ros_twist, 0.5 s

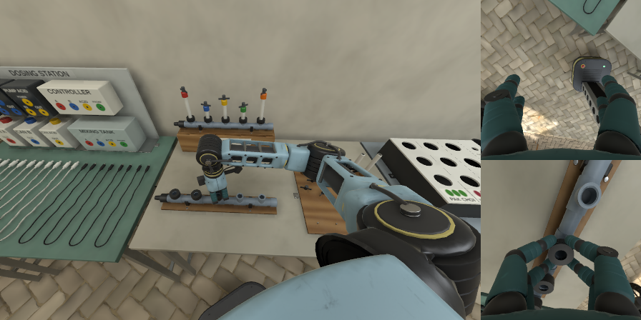R 435 -122 868, 0 0 -100, -99 15 0, 10, tips 19 -13 129, 19 13 129, -19 15 130, -19 -14 130. L 327 376 1068, 0 0 -100, 0 -100 0, 112, tips 19 66 131, 19 -66 131, -19 -66 131, -19 66 131. Base. Head -29 47. Camera 122 -39 1389, 59 -34 -73, -49 -87 0

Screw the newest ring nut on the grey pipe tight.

right_twist: {linear: {x: -0.001, y: 0.000, z: 0.001}, angular: {x: 0.00, y: 0.00, z: -1.37}}
right_gripper: {position: 0.010}
right_thumb: {thumb_x: 0.002, thumb_y: -0.022, thumb_z: 0.008}
right_index: {index_x: 0.000, index_y: 0.037, index_z: 0.016}
right_middle: {middle_x: 0.000, middle_y: 0.039, middle_z: 0.016}
right_ring: {ring_x: 0.000, ring_y: -0.042, ring_z: 0.020}
left_twist: {linear: {x: 0.000, y: 0.000, z: 0.000}, angular: {x: 0.00, y: 0.00, z: 0.00}}
left_gripper: {position: 0.112}
left_thumb: {thumb_x: 0.000, thumb_y: 0.000, thumb_z: 0.000}
left_index: {index_x: 0.000, index_y: 0.000, index_z: 0.000}
left_middle: {middle_x: 0.000, middle_y: 0.000, middle_z: 0.000}
left_ring: {ring_x: 0.000, ring_y: 0.000, ring_z: 0.000}
cmd_vel: {linear: {x: 0.000, y: 0.000}, angular: {z: 0.000}}
head: {pan: 0.00, tilt: 0.00}
